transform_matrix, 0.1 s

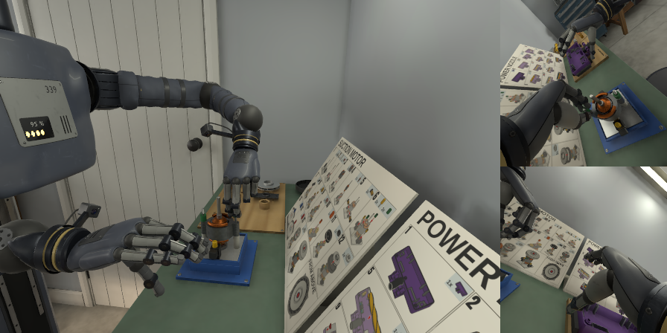R 413 -125 126, 76 11 -64, 65 -3 76, 96, tips 15 -12 123, 21 106 124, 4 106 125, -13 107 122, -28 104 102. L 463 80 124, 0 -4 -100, 2 100 -4, 4, tips 15 -38 124, 24 -56 125, 6 -57 125, -11 -43 56, -22 -42 50. Base. Camera 561 -421 372, -12 95 -28, 99 12 -1
right matrix: -0.064 0.648 0.759 0.413 0.993 -0.031 0.110 -0.125 0.095 0.761 -0.642 0.126; gripper: 0.096; thumb: 0.015 -0.012 0.123; index: 0.021 0.106 0.124; middle: 0.004 0.106 0.125; ring: -0.013 0.107 0.122; little: -0.028 0.104 0.102
left matrix: -1.000 0.016 -0.002 0.463 0.016 0.999 -0.035 0.080 0.002 -0.035 -0.999 0.124; gripper: 0.004; thumb: 0.015 -0.038 0.124; index: 0.024 -0.056 0.125; middle: 0.006 -0.057 0.125; ring: -0.011 -0.043 0.056; little: -0.022 -0.042 0.050
base: 0.000 0.000 0.000

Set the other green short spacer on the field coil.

right matrix: -0.064 0.648 0.759 0.414 0.993 -0.031 0.110 -0.124 0.095 0.761 -0.642 0.126
left matrix: -1.000 0.016 -0.002 0.463 0.016 0.999 -0.035 0.080 0.002 -0.035 -0.999 0.110; gripper: 0.000; thumb: 0.016 -0.050 0.120; index: 0.022 -0.050 0.123; middle: 0.006 -0.052 0.123; little: -0.021 -0.041 0.051
